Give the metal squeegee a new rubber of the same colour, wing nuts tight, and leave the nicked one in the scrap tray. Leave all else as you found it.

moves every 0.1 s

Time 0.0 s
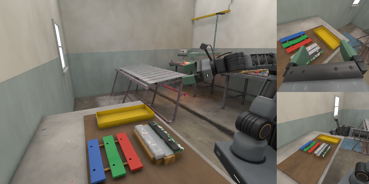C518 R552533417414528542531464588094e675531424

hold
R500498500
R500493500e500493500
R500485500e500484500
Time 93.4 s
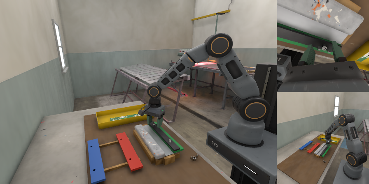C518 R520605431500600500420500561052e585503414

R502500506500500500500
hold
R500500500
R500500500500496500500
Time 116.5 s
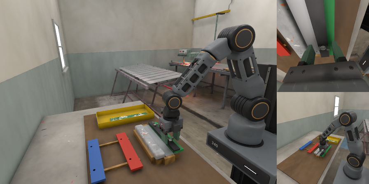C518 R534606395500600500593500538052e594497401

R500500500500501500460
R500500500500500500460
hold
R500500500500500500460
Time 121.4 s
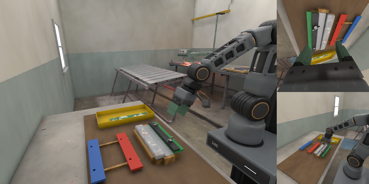C518 R539573396458591497430465438070e636492405

hold
hold
hold
hold
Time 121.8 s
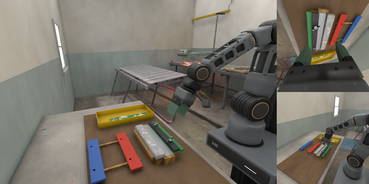C518 R539573396458591497430465438070e636492405

done
